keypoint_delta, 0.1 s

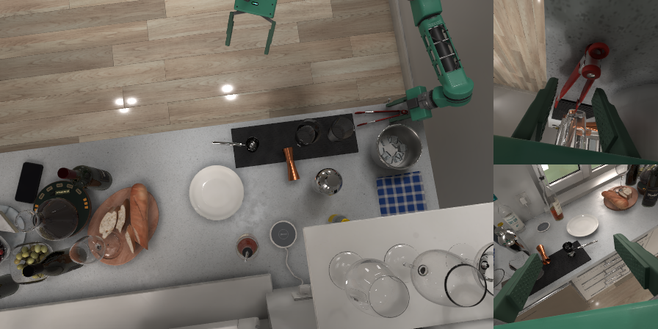R 0 1031 466, -21 45 -87, -97 0 23, 104. L 525 1347 346, -61 79 -10, 16 0 -99, 48. Base. Camera 2282, 0 99 12, 100 0 0

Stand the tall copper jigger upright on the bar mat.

R504509487498510505499511509 L502460505501501500502503500 B500500500
